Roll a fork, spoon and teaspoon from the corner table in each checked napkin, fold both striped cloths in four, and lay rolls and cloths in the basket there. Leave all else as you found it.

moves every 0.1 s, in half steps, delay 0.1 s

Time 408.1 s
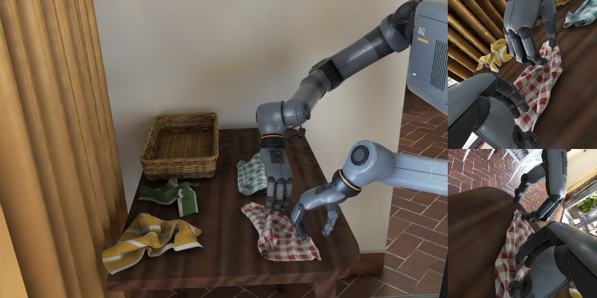C524 R529654504486599500515502401031t517523623i526570624m506571624r485571621e578597601 L547654471500600499597500476031t517476623i526430625m506429624r485429621e631589401

R500518500489516509500 L498524502
R500518500493512507500 L500522502
R500518500496506502500 L500520498
R500516500 L500516500
R500514500 L500512500
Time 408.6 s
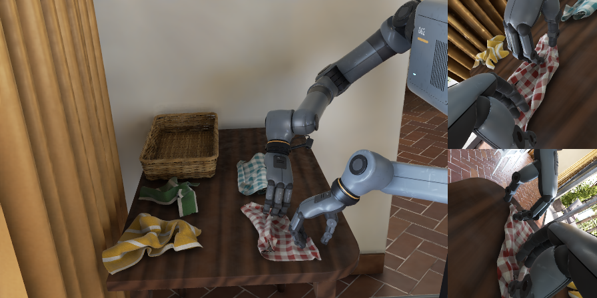C524 R528658504480598494503495400031t517523623i526570624m506571624r485571621e584602604 L546660471500600499597500476031t517476623i526430625m506429624r485429621e632593402

R500512500 L500510500
R500510500 L500510500
R500508500 L500508500
hold
hold
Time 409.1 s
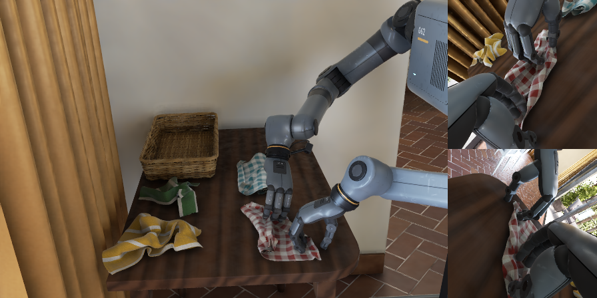C524 R528661504480598494503495400031t517523623i526570624m506571624r485571621e584603603 L546663471500600499597500476031t517476623i526430625m506429624r485429621e632594403

hold
hold
hold
hold
Rt500502500i500499500m500498500r500498500 Lt500498500i500502500m500502500r500503500
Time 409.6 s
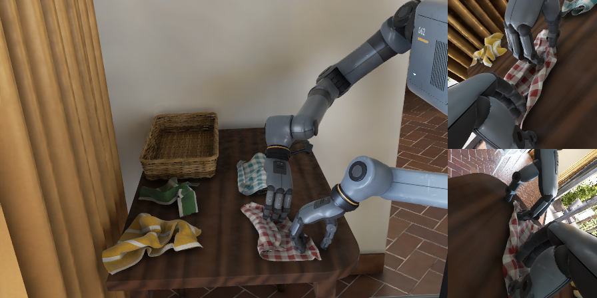C524 R528662504480598494503495400031t517523623i526570624m506571624r485571621e584603603 L546663471500600499597500476031t517476623i526430625m506429624r485429621e632594403

Rt500505500i500496500m500495500r500495500 Lt500495500i500505500m500505500r500505500
Lr500505500
Rt500504500i500496500m500495500r500495500 Lt500496500i500505500m500505500r500505500
Rt500503500i500496500m500495500r500495500 Lt500497500i500505500m500505500r500505500
Rt500503500i500496500m500495500r500495500 Lt500497500i500505500m500505500r500505500
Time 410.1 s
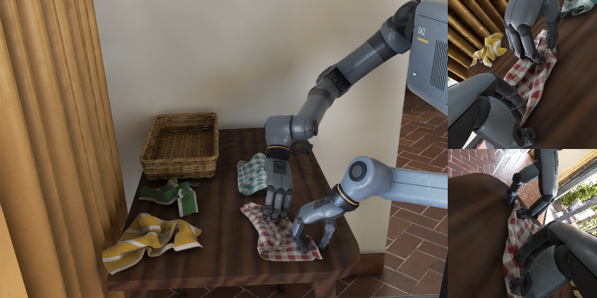C524 R528662504480598494503495400021t517528623i525566624m506565625r486565621e584603603 L546663471500600499597500476019t517471623i525435625m506435624r486436621e632594403

Rt500504500i500496500m500495500r500495500 Lt500497500i499505500m500505500r500505500
Rt500504500i500496500m500495500r500495500 Lt500496500i499506500m500505500r500505500
Rt500504500i500496500m500495500r500495500 Lt500496500i499506500m500505500r500506500
Rt500504500i500496500m500495500r500495500 Lt500496500i499506500m500505500r500506500
Rt500504500i500496500m500495500r500495500 Lt500496500i499507499m500505500r501506500
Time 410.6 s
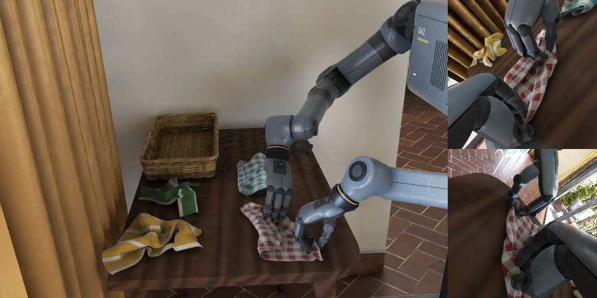C524 R528662504480598494503495400007t517534623i525559625m506556625r487556621e584603603 L546663471500600499597500476005t517466623i524444625m506444625r487445621e632594403

Rt500504500i500495500m500495500r500494500 Lt500496500i499507499m500505500r501506500
Rt500504500i500495500m500495500r501494500 Lt500496500i499506499m500505500r501506500
Rt500504500i500495500m500494500r500494500 Lt500495500m500505500
Rt500505500i500495500 Lt500494500m500504500
Rt500505500i499494499 Lt500493500
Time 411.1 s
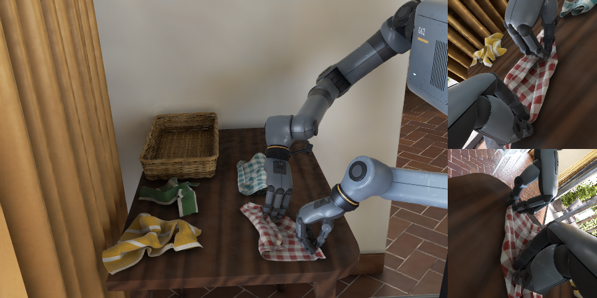C524 R528662504480598494503495400000t517538624i524553625m506549625r487548621e584603603 L546663471500600499597500476000t517463624i524449625m506451625r487452621e632594403

R500500498t500507500 Lt501491497i499506498m500503499
Rt500507499i500497499 Lt502483494i499511496m500506497
Rt501511496i499493498m500496498 Lt503476490i499516494m500508496
Rt502518493i499489496m500495497
Rt503522490i499486494m500493496
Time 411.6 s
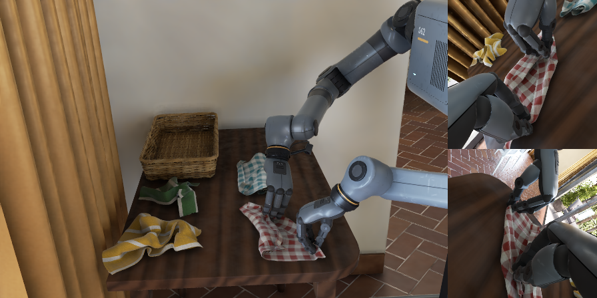C524 R528662504480598494503495400000t516542624i524550625m506547625r487547621e584603603 L546663471500600499597500476000t516461624i524449625m506451625r487453621e632594403

Rt503522491
hold
hold
hold
hold
R500500498
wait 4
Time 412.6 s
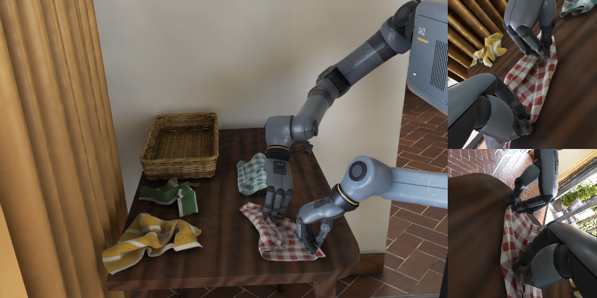C524 R528662503480598494503495400000t516543624i524550625m506547625r487547621e584603603 L546663471500600499597500476000t516461624i524449625m506451625r487453621e632594403

R500498500 L498500500
hold
R500498500 L500498500
R500496500
L500496500
R500496500 L500496500
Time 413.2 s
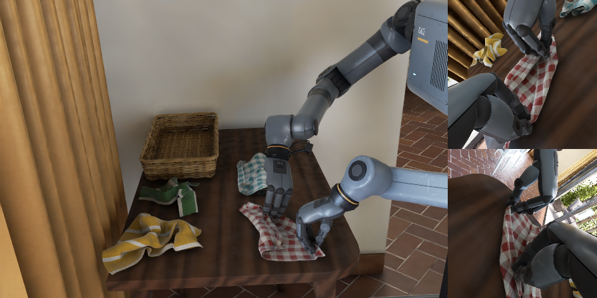C524 R528661503480598494503495400000t516543624i524550625m506547625r487547621e584603603 L546662471500600499597500476000t516461624i524449625m506451625r487453621e632594403

L500496500
R500496500 L500496500
hold
hold
hold
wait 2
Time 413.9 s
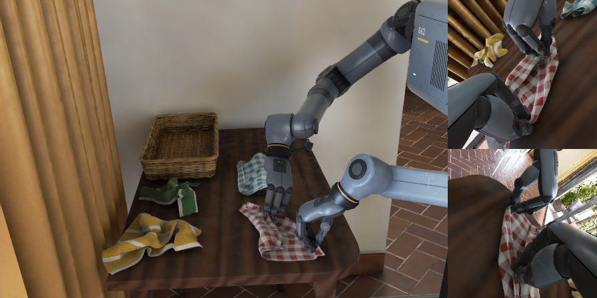C524 R528660503480598494503495400000t516543624i524550625m506547625r487547621e584603603 L546662471500600499597500476000t516461624i524449625m506451625r487453621e632594403

hold
hold
hold
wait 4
R506496503 L502496500
R511492507 L502494500
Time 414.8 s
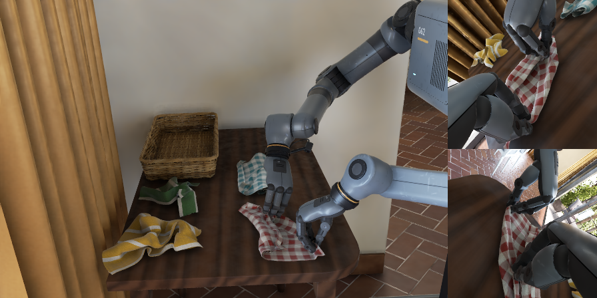C524 R528660503480598494503495400000t516543624i524550625m506547625r487547621e584603603 L546662471500600499597500476000t516461624i524449625m506451625r487453621e632594403

R511490507 L504492500
R511492507 L504492500
R513492509 L504494500
R513492507 L504494502
R511490507t501500500i500501500m500504500r500504500 L504494502
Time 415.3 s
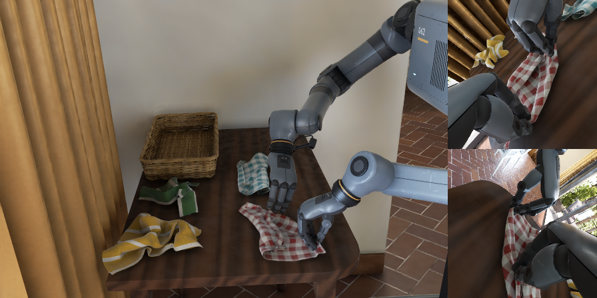C524 R531658505480598494503495400000t516543624i524550625m506547625r487547621e586603606 L547660471500600499597500476000t516461624i524449625m506451625r487453621e632593402

R511490507 L504494500
L502496500
Rt500502499i500498499m500501500
hold
R500500500
Rt501503499i500497499
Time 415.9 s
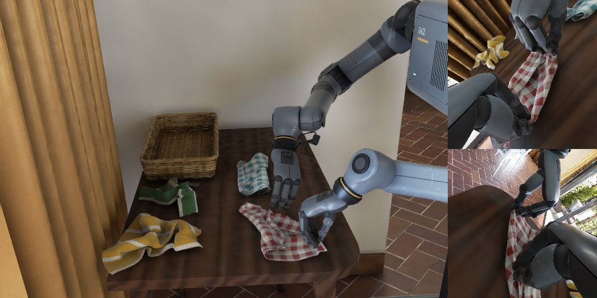C524 R533656506480598494503495400000t516542624i524553625m506551625r487551621e587603608 L547659471500600499597500476000t516461624i524449625m506451625r487453621e633592402

Rm500500499
hold
Rm500499500
Rt501504499
Rt500503499
Rt500502499i500498499
hold
hold
Rt500503499i500497499
Rt500504499
hold
hold
Rt501503499i500498499
hold
hold
Rt500503499
hold
hold
hold
hold
hold
hold
hold
hold
hold
hold
hold
hold
hold
hold
Rt500502499
hold
hold
Rt500503499
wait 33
R491498495504490498500
R482494488505480495500t500497500i500503501m500504500r500505500
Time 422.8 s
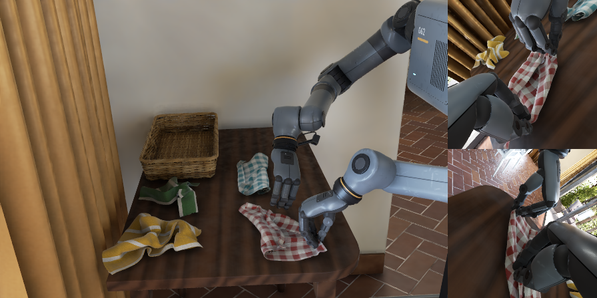C524 R533656506480598495504495400000t516542623i524553625m506550625r487551621e585602607 L547659471500600499597500476000t516461624i524449625m506451625r487453621e633592402

R480492484507478495500t500488500i501512501m500515502r499513501
R480492484507478495500t500482500i502516500m500517500r499516500
R480490484507476495500t500485500i501515500m500513499
R482490488507478495500i501507500r499507499
R489494491504486498500i500502500
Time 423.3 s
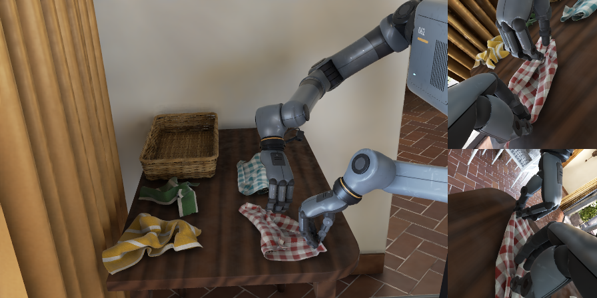C524 R528655503485599497523501403024t516526623i525568625m506567625r486566621e576596600 L547659471500600499597500476000t516461624i524449625m506451625r487453621e633592402

R496498496502496498500
hold
hold
Rt501501500i500499499
hold
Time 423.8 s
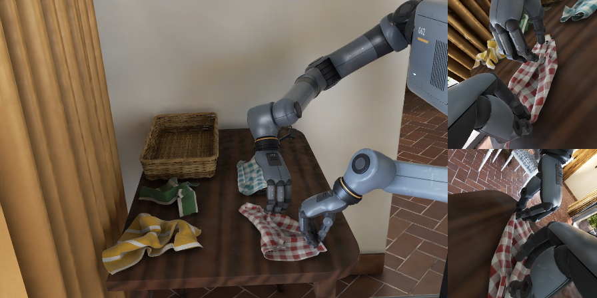C524 R527654501487599498529502404028t517524623i526569624m506569624r485570621e574594596 L547659471500600499597500476000t516461624i524449625m506451625r487453621e633592402

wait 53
Rt500499501i500502501
Rt500491502i501511503m500493496r500495498
Rt500478502i502520503m500479479r502479485
Rt500470499i503529499m500478464r502473468
Rt500474497i502524497m500487462r501478456
Rt500483497i501515497m500495474r500491467
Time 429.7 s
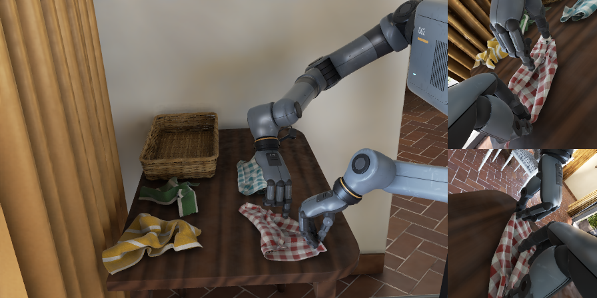C524 R527654502487599498529502404061t517495624i528600625m506545588r487541587e574594596 L547659471500600499597500476000t516461624i524449625m506451625r487453621e633592402

Rm500499489
Rm500499495r500499494
Rr500501495
hold
hold
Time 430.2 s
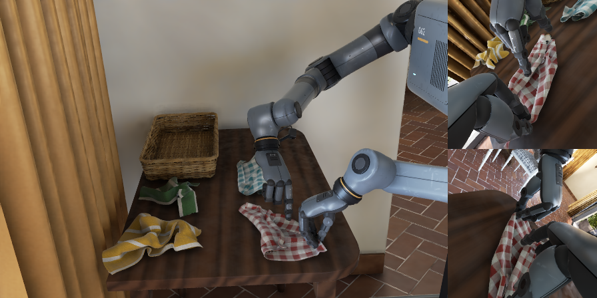C524 R527654502487599498529502404071t517487621i529605624m506544575r487539568e574594596 L547659471500600499597500476000t516461624i524449625m506451625r487453621e633592402

hold
hold
R504500500500502504500t500509502i499490501
R506500499501506506500t500515502i498484501
R506500501500508504500t500514502i499486501
R506500499500508504500i499488500
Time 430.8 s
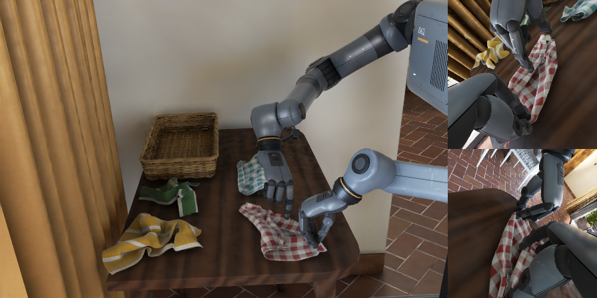C524 R528654501484599499526503403055t517497623i528592625m506544575r487540567e575595597 L547659471500600499597500476000t516461624i524449625m506451625r487453621e633592402

R506500499501506506500i499488500
R506500499501506506500i499489500
R506500499500508504500t500502498i499488500
R504500502500506504500t500507499i499489500
R502500502500504504500t500509500i500494500
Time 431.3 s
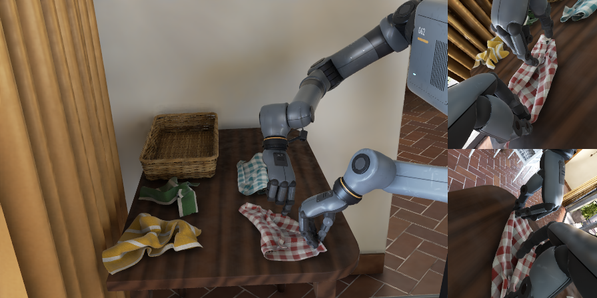C524 R529654502480598501519505402035t517506624i526572625m506544575r487540567e577596600 L547659471500600499597500476000t516461624i524449625m506451625r487453621e633592402

Rt500510500i500496500
Rt500510500
Rt500510500
Rt500500499i500498500
Rt500505499i499492498m500500498r500500499
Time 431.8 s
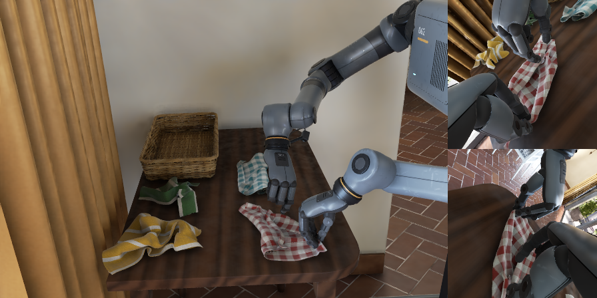C524 R529654502479598502518505402020t517520624i525568625m506544575r487540567e577597600 L547659471500600499597500476000t516461624i524449625m506451625r487453621e633592402

Rt500504500i500501500m500500499r500501500
Ri500503500m500500501r500500501
Rt500501500i500502500m500500501r500500501
Rt500502500i500501500
hold
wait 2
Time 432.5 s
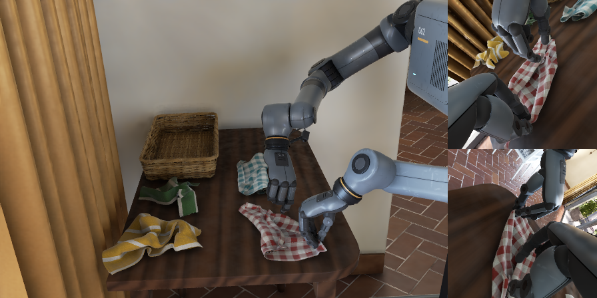C524 R529654502479598501518505402015t517525623i525568625m506544575r487540567e577597600 L547659471500600499597500476000t516461624i524449625m506451625r487453621e633592402

hold
hold
R500502500
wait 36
R493508507492498499500
R485516510486496498500
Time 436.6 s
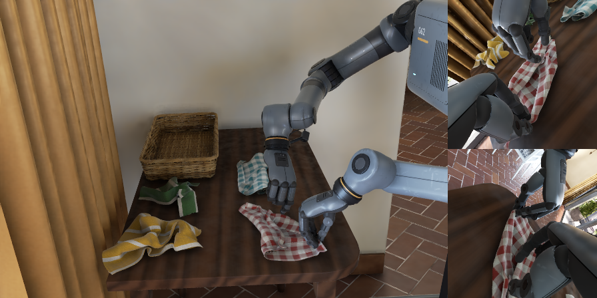C524 R529654501479598501518505402014t517525623i525568625m506544575r487540567e577597600 L547659471500600499597500476000t516461624i524449625m506451625r487453621e633592402

R485522510486498498500
R493522505490498497500
R498518502
R500516500
R502516500
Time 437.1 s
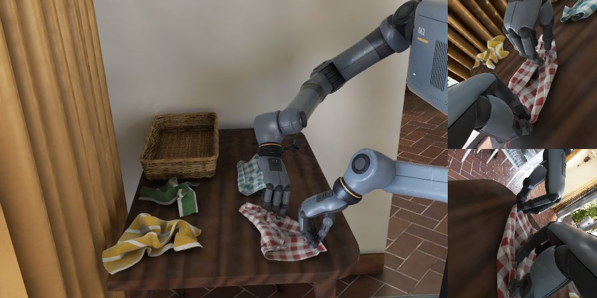C524 R526660503481598491520495402014t517525623i525568625m506544575r487540567e579599601 L547659471500600499597500476000t516461624i524449625m506451625r487453621e633592402

R500514500
R500510500
R500506500
R502502502
R504500504
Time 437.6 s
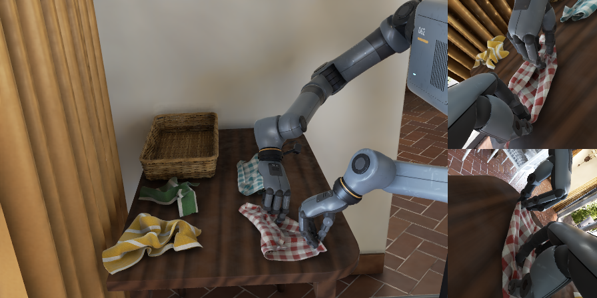C524 R527663503481598491520495402014t517525623i525568625m506544575r487540567e580600600 L547659471500600499597500476000t516461624i524449625m506451625r487453621e633592402

R506500503
R507500505
R509500507
R511500507e501496512
R513500507
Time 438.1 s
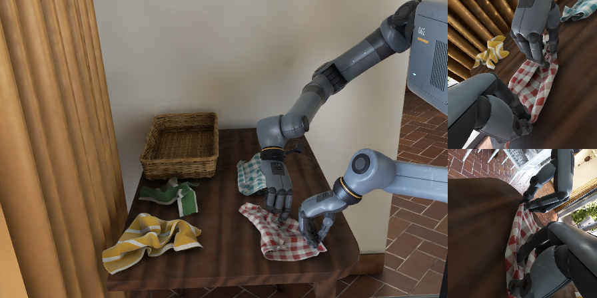C524 R528663504481598491520495402014t517525623i525568625m506544575r487540567e581600602 L547659471500600499597500476000t516461624i524449625m506451625r487453621e633592402

R513500509
R515500510
R517500510
R518500512
R518500512
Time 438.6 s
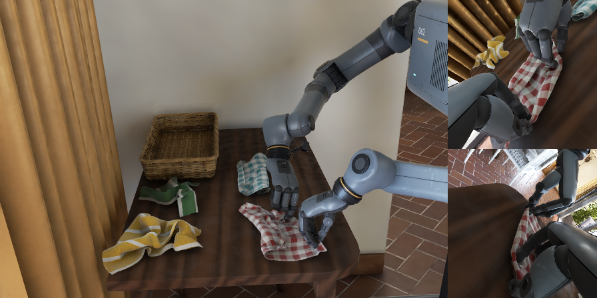C524 R533663507481598491520495402014t517525623i525568625m506544575r487540567e583600607 L547659471500600499597500476000t516461624i524449625m506451625r487453621e633592402

hold
hold
R500500500
hold
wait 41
R504500502
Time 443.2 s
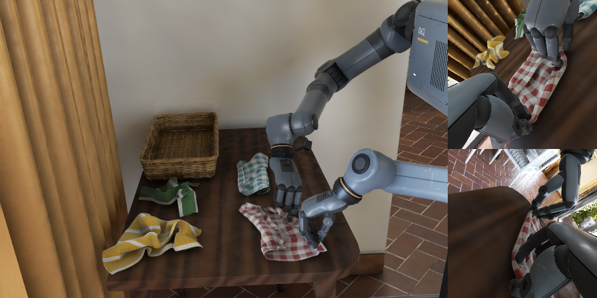C524 R534663508481598491520495402014t517525623i525568625m506544575r487540567e584600608 L547659471500600499597500476000t516461624i524449625m506451625r487453621e633592402

R509500505
R513500507
R513500505
R511502505
R511502505
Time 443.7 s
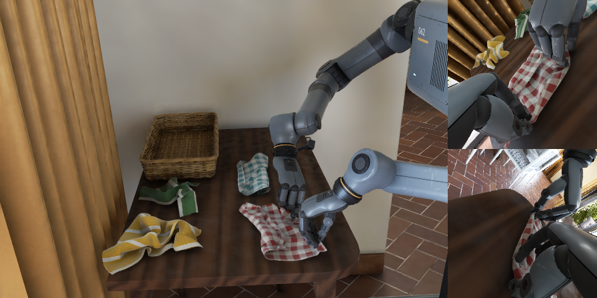C524 R537663509481598491520495402014t517525623i525568625m506544575r487540567e586600610 L547659471500600499597500476000t516461624i524449625m506451625r487453621e633592402

R511500507
R511500507
R511500505
R511500505
R511502505
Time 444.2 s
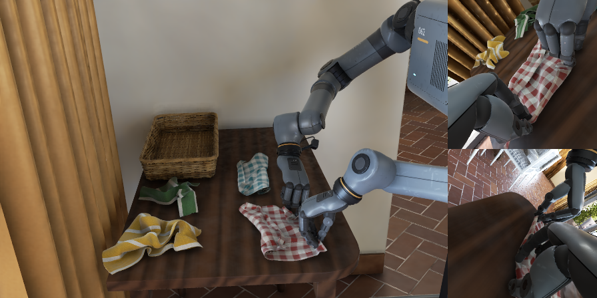C524 R540663511481598491520495402014t517525623i525568625m506544575r487540567e588600612 L547659471500600499597500476000t516461624i524449625m506451625r487453621e633592402

R513502505
R513500507
R511500507
Rt500499500
hold
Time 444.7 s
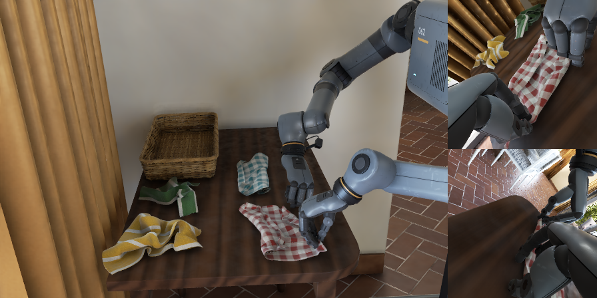C524 R543663512481598491520495402014t517525623i525568625m506544575r487540567e589601614 L547659471500600499597500476000t516461624i524449625m506451625r487453621e633592402

hold
hold
hold
hold
hold
Rt499500500
hold
hold
hold
Rt501500500
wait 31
R500492500
R500482500
R498476500
R496474500500500498500
